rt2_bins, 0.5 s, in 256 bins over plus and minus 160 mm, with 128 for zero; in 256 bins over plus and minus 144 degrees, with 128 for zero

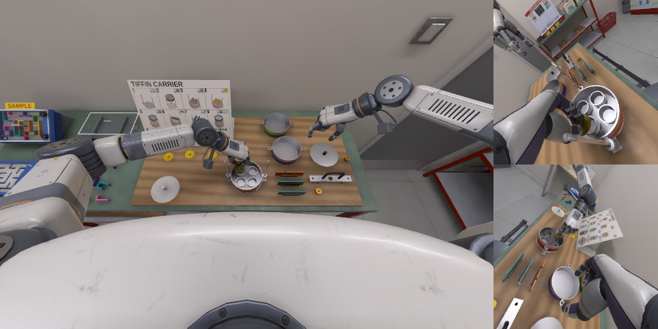R 473 -268 235, 0 1 -100, 20 98 1, 38, tips 15 10 124, 15 84 126, 6 43 74, -10 40 66, -21 39 60. L 426 31 104, 0 0 -100, 0 100 0, 5, tips 15 -36 125, 25 -55 127, 6 -56 125, -10 -42 58, -22 -41 53. Base. Head 0 63. Camera 112 0 719, 45 0 -89, 0 -100 0

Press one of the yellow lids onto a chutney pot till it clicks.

0 128 128 128 128 128 128 154 128 128 128 128 128 128 128 128 128 128 128 128 128 128 128 127 127 114 128 128 128 255 128 128 128 128 128 128 128 128 128 128 128 128 128 128 128 128 128 128 128 128
